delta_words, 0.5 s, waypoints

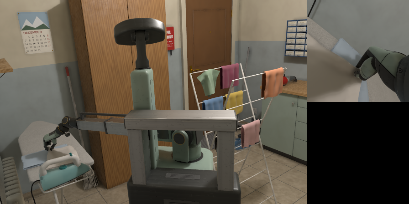R -747 727 1518, -29 95 12, -90 -23 -37, 0, tips 13 35 124, 16 54 124, 7 45 62, -10 43 56. Camera 1656, -2 28 96, 100 7 0

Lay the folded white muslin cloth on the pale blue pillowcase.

R left 58 down 6 away 35 tipaway 5 cw 1 tipleft 14t504520493i504481492m500499501r500500500
